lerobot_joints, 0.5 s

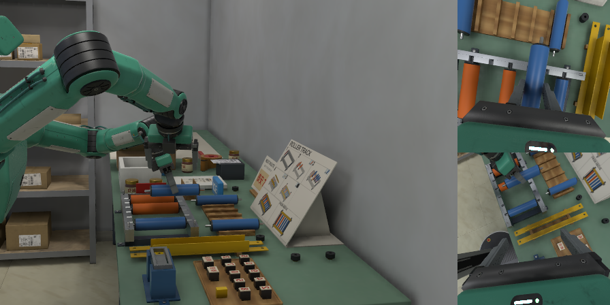R joints -50 146 57 110 -49 43 -21, 549 -45 281, 11 51 -85, 97 -22 -1, 110. L joints 64 49 -60 116 -119 97 59, 586 235 142, 34 0 -94, 1 -100 0, 37. Torso joints 608. Base. Camera 380 -1532 600, 21 96 -19, 98 -21 3
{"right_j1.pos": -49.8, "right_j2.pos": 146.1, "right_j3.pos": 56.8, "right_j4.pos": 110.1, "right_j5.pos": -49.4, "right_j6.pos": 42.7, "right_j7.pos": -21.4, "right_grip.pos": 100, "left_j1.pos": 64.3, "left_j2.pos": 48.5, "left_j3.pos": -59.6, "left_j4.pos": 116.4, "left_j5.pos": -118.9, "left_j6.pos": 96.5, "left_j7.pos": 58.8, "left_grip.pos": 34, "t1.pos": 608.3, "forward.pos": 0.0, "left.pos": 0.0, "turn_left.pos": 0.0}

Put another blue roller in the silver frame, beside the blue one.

{"right_j1.pos": -49.8, "right_j2.pos": 146.1, "right_j3.pos": 56.8, "right_j4.pos": 110.0, "right_j5.pos": -49.4, "right_j6.pos": 42.8, "right_j7.pos": -21.4, "right_grip.pos": 100, "left_j1.pos": 60.3, "left_j2.pos": 47.4, "left_j3.pos": -64.0, "left_j4.pos": 124.6, "left_j5.pos": -123.7, "left_j6.pos": 96.5, "left_j7.pos": 68.2, "left_grip.pos": 24, "t1.pos": 607.9, "forward.pos": 0.0, "left.pos": 0.0, "turn_left.pos": 0.0}
